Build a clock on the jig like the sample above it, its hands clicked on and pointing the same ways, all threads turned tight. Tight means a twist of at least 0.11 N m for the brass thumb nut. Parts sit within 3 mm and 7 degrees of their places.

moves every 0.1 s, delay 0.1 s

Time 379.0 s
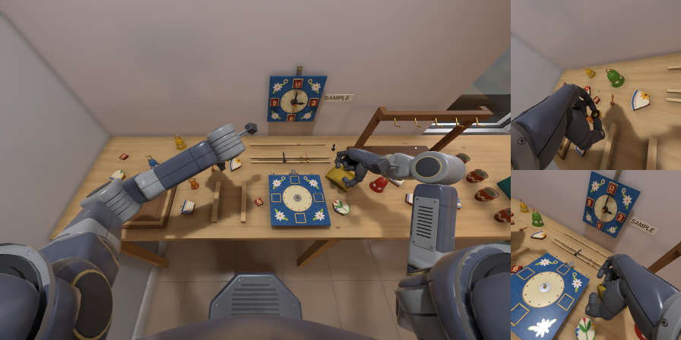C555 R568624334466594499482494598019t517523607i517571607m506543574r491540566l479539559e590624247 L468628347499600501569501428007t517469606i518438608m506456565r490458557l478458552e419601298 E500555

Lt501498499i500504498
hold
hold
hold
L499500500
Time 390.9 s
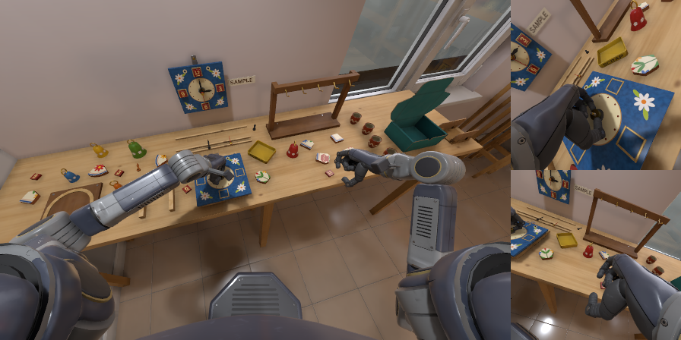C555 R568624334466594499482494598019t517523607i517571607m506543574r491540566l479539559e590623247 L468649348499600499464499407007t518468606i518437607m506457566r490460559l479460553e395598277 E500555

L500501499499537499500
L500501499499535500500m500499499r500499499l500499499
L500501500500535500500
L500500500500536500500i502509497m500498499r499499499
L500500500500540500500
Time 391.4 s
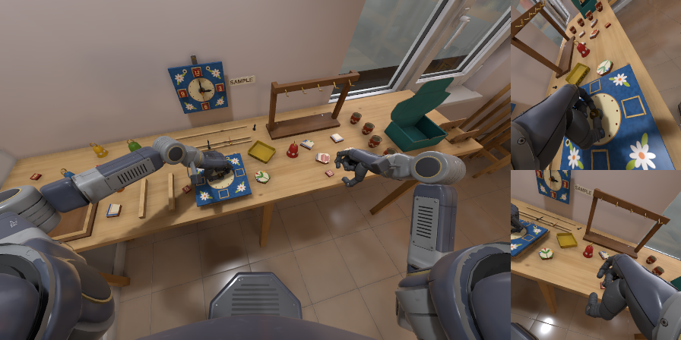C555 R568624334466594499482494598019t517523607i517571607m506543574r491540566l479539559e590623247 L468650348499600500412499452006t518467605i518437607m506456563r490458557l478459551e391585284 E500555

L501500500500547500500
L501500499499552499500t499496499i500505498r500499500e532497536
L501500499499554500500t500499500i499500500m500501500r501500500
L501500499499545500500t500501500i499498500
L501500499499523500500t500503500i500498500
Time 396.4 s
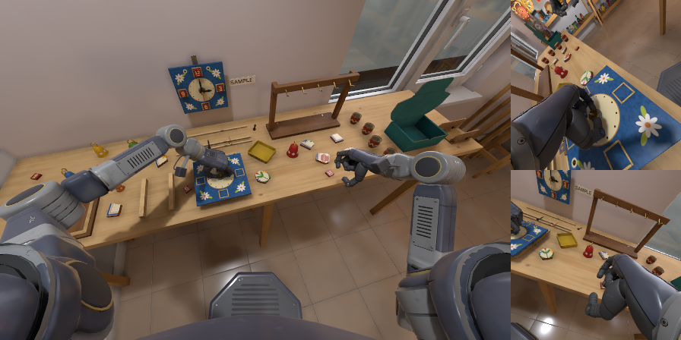C555 R568624334466594499482494598019t517523607i517571607m506543574r491540566l479539559e590623247 L469650348499600500401499510007t519468605i518437607m506455562r490458556l478458551e400588293 E500555

L502499501500551499500t500501500i500499500r500501500l500501500
L502499500500533499500t500502500i500498500
Lt500503501i500498500e511494511
Lt499502500
hold
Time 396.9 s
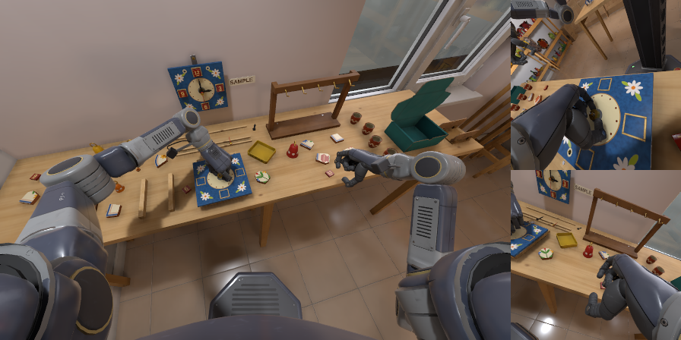C555 R568624334466594499482494598019t517523607i517571607m506543574r491540566l479539559e590623246 L469650348500600500417500556011t519471606i518435607m506455562r490459556l478459551e410585302 E500555

hold
hold
L500500499500477500500
L499500499500454501500e467511468
L498499499500447500500
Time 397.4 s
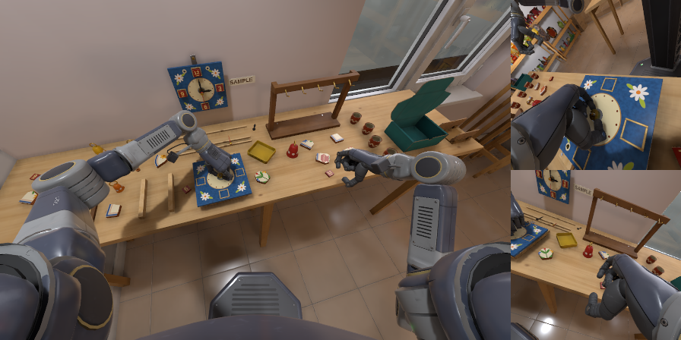C555 R568624334466594499482494598019t517523607i517571607m506543574r491540566l479539559e589623246 L469650348499600500406499535011t519471606i518435607m506455562r490459556l478459551e406586299 E500555

L498499498500448500500t500501500m500500501r500500501l501500501e470505464
L499499499500451500500m500501503r500501502
L500500499500455500500m500501504l501501502e485505475
L500500499500458499500r500500502e496524473
L499500498500459499500e505532475
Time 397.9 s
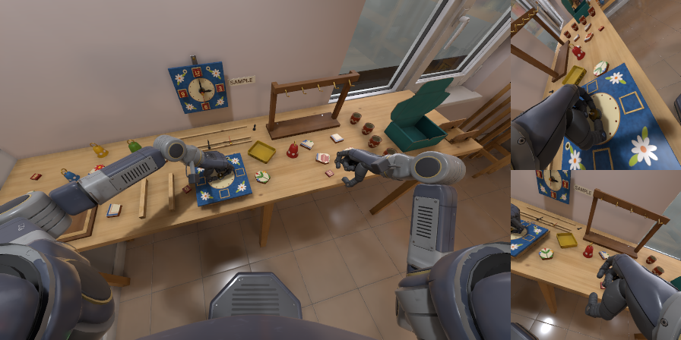C555 R568624334466594499482494598019t517523607i517571607m506543574r491540566l479539559e590623247 L469650348500600499420499440012t519472606i518434607m506456566r490460558l479460553e392593279 E500555

L499499499501459500500l500500501
L499499499501456501500
L499500500500451501500
L499500500500447501500
L499500499500445501500i499501500e543528513
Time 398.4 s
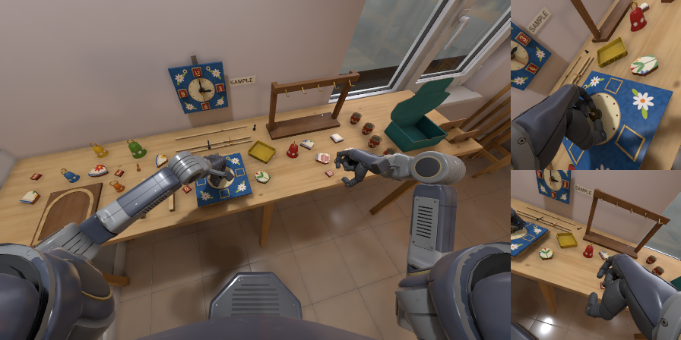C555 R568624334466594499482494598019t517523607i517571607m506543574r491540566l479539559e590624247 L469650348501600499484499401012t519472606i518434607m506456566r490459559l478460554e401607273 E500555

L499500498500445501500t499499500i500500501m500500508r500501507l501501506
L499500498500445501500t499497500i500502500m500500507r500501506l501501505e546510529
L500501497500457501500t499497501i500503501m500500506r500500506l500501505
L500500498500478502500t499498500i500502499r500500502
L499500499499506501500t500495498i501505498m500500498r500499498l500499499
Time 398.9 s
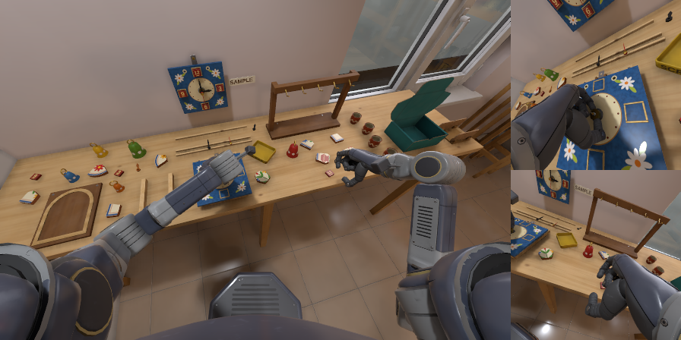C555 R568624334466594499482494598019t517523607i517571607m506543574r491540566l479539559e590623247 L468650347501600501567500426009t518470606i518436608m507456573r490460566l479461559e422617282 E500555

L499500500499534500500t501492496i502508496m500500497r500500497l501500497e473497484
L499500500500550500500m500500497l501499497
L499499500500555500500t501492497i501508497m500500497r500500497l501499497e455485477
L500499500500555500500m500500497r500500497l501500498
L500500499500554500500m500500497l500500498e458466495
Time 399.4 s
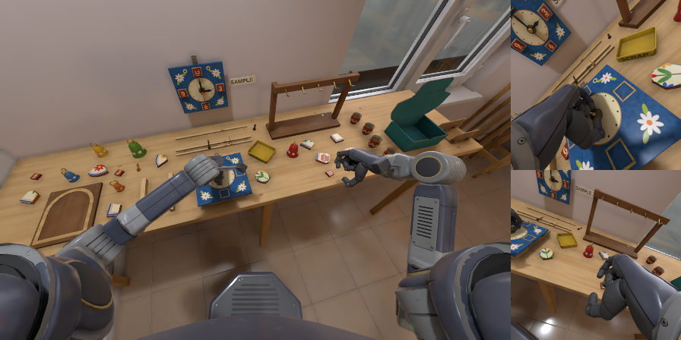C555 R568624334466594499482494598019t517523607i517571607m506543574r491540566l479539559e590623247 L468650348499600499490499401006t518468606i518437607m507456569r490460561l479460555e405611273 E500555

L500500499500551499500m500500497r500500497l500500498
L500500499499546499500t500494498i501507497m500500497l500500498
L500500500499542499500t500495498i501506498m500500497r500499497l500499498
L501500500500540500500t500496498m500500497l500499498
L501500500500540500500m500499498
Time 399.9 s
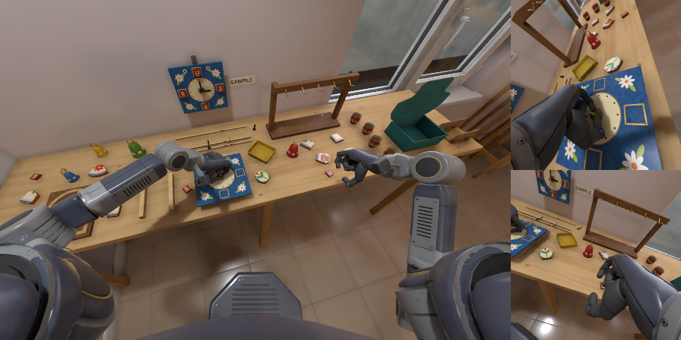C555 R568624334466594499482494598019t517523607i517571607m506543574r491540566l479539559e590623247 L468650348499600500418499443006t518468606i518437607m507456564r491459558l479459552e393593279 E500555

L501500500499542500500i501505498r499499499l500499499
L501500499500548499500m500499499r499499499l500499499
L501500499500553499500t500497499i501504499
L501500499500555500500t500499500i500501500r501500500e534487542
L501499499500552500500t500501500i500499500m500501501r501501501l500501501
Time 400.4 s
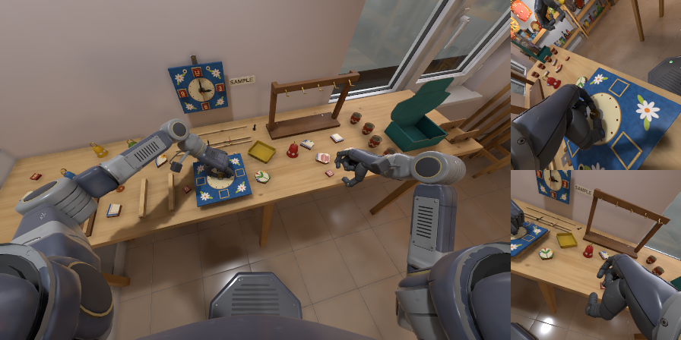C555 R568624334466594499482494598019t517523607i517571607m506543574r491540566l479539559e590623247 L469650348499600500405499530007t518468606i518437607m507455563r490458557l478458551e404589296 E500555

L501499499500532500500t500502500i500498500
L501499499500511500500t500503501i500498500
Lt500502500
hold
L499500499500496500500m500500502r500500502l501500501
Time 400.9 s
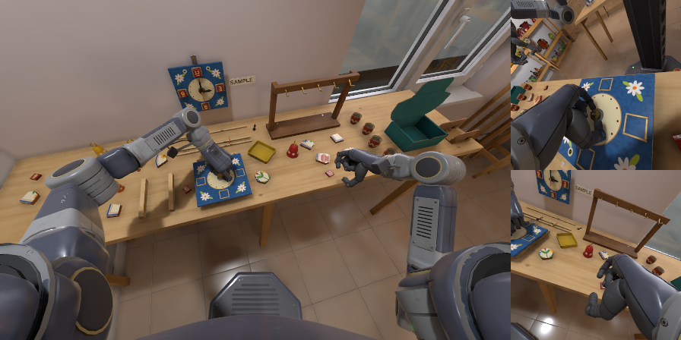C555 R568624334466594499482494598019t517523607i517571607m506543574r491540566l479539559e590624247 L469650348500600500417500556011t518471606i518434608m507456564r491459558l478459552e411587302 E500555

L499501499500477500500t499501500m500501506l501502503e482505484
L498501499501456500500m500500506r499499504l501502505
L498499498501447500500m500500506r499500504e465512460
L498498499500446500500m500500505l500500503
L499499499500450500500r500500502
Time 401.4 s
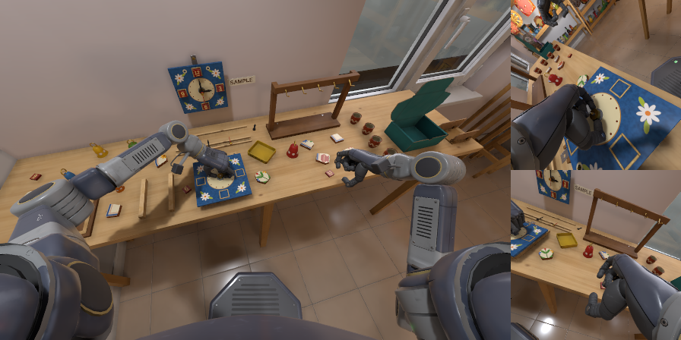C555 R568624334466594499482494598019t517523607i517571607m506543574r491540566l479539559e590624247 L469650348499600500401499484012t518472606i518434608m507457572r490459563l479461557e397591287 E500555

L500500498500454500500r500500502l500500502e489514471
L500500498500456500500e502530470
L500499499500457500500
L499499499501457500500r500501501e515531482
L499500499501454500500
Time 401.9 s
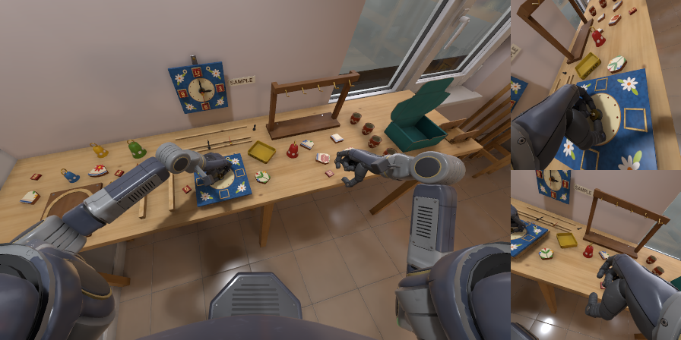C555 R568624334466594499482494598019t517523607i517571607m506543574r491540566l479539559e590623247 L469650348500600499445499416012t518472606i518434608m507457574r490459565l479461559e397604272 E500555

L499500499500449500500
L499499499500446501500e541529506
L499500499500445501500t500498500i500502500m500500501r500500501
L500501498500445501500e544512526
L500502497499446501500
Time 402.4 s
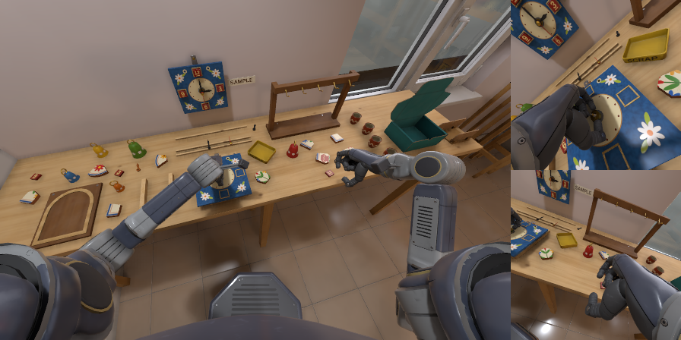C555 R568624334466594499482494598019t517523607i517571607m506543574r491540566l479539559e590623247 L468650348502600500531500405011t518472606i518435608m507457574r490460566l479461559e414618273 E500555

L500500498499463502500t500498499i500502499
Lt501495498i501505498m500500498r500499498l500499499
L498500499499515501500t501492497i501507497m500500497r500500497l501500497e488499494
L498500499499540500500t501496498i501504498m500500497l501499497e468498478
L498500499500552500500t500495499i501504499m500500497r500500497
